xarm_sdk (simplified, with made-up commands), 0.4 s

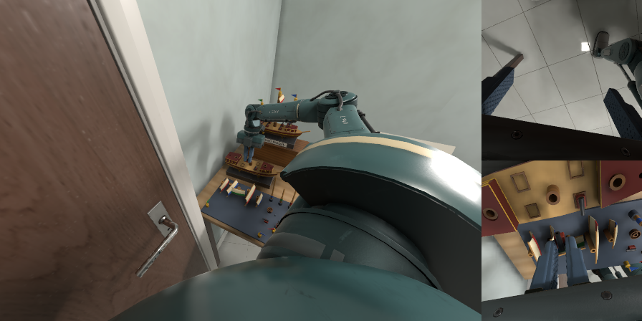R 424 -502 148, -7 25 -97, -96 -29 0, 11. L 76 426 76, -1 1 -100, -1 -100 -1, 110. Base. Head -49 41. Camera 85 -63 626, 49 -57 -66, -75 -66 0
right.set_servo_cartesian([424.2, -501.5, 148.0, -179.7, 15.2, -72.8])
right.set_gripper_position(85)
left.set_servo_cartesian([75.7, 425.9, 76.2, -179.2, 0.6, -0.4])
left.set_gripper_position(850)
base.move(0.0, 0.0, 0.0)
head.move(-48.9, 41.4)

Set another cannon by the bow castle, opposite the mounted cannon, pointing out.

right.set_servo_cartesian([407.9, -564.4, 127.2, -179.9, 15.0, -72.9])
right.set_gripper_position(64)
base.move(-0.2, 0.0, 0.0)
